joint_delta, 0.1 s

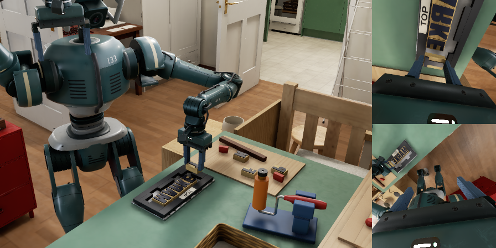R joints 158 29 -112 91 -32 105 -121, 318 -126 1328, 0 0 -100, 0 -100 0, 110. L joints 55 60 -63 123 74 -95 -9, 373 241 912, 2 -1 -100, -92 -39 -1, 49. Torso joints 407. Base. Camera 1369 -326 1627, -79 42 -44, 47 88 1

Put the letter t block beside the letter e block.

R500501500500500500500500 L488497496495490513512490 B500500500
